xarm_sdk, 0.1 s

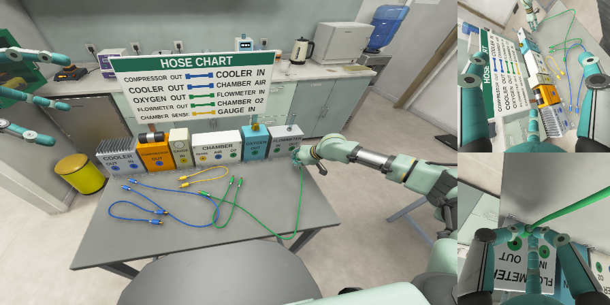R 587 -408 907, 55 9 -83, 0 99 11, 8, tips 0 -25 145, 6 2 147, -4 1 147. L 444 270 1330, 24 -80 -56, -93 -1 -38, 142, tips 0 82 147, 71 -41 147, -71 -41 147. Base. Camera 107 -14 1483, 70 -11 -70, -15 -99 0
right.set_servo_cartesian([586.7, -408.5, 906.7, 172.4, 33.3, 175.8])
right.set_gripper_position(46)
right.move_thumb(0.0, -24.9, 145.5)
right.move_index(5.7, 2.2, 147.2)
right.move_middle(-4.3, 1.3, 147.3)
left.set_servo_cartesian([444.0, 269.7, 1329.7, -145.9, -47.7, -115.7])
left.set_gripper_position(850)
left.move_thumb(0.0, 82.0, 146.6)
left.move_index(71.1, -41.0, 146.5)
left.move_middle(-71.1, -41.1, 146.5)
base.move(0.0, 0.0, 0.0)

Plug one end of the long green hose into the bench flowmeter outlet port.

right.set_servo_cartesian([589.0, -409.2, 909.5, 172.1, 33.5, 175.7])
right.set_gripper_position(146)
right.move_thumb(0.0, -4.7, 136.1)
right.move_index(-23.3, -13.8, 123.2)
right.move_middle(25.5, -14.7, 122.1)
left.set_servo_cartesian([443.7, 269.7, 1329.9, -145.8, -47.7, -115.8])
base.move(-0.2, 0.1, 0.0)
